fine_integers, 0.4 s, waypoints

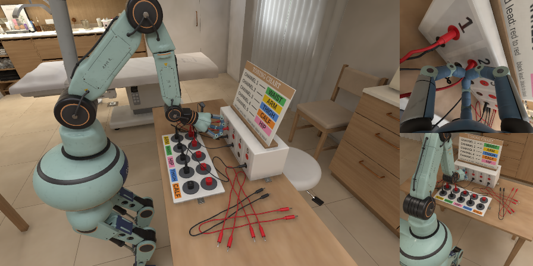R 508 30 87, 85 0 -52, 27 -86 43, 1, tips 0 -10 132, 5 3 129, -9 5 132. Base. Camera 232 -704 612, 18 80 -57, 97 -24 -2
50775,2987,8712,24529,6671,13746,143,0,-993,13215,516,301,12874,-914,460,13222,0,0,0

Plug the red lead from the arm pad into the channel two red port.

50957,3048,8638,24629,6552,13811,576,0,-1384,13153,1124,617,13137,-1091,586,13077,57,-23,4
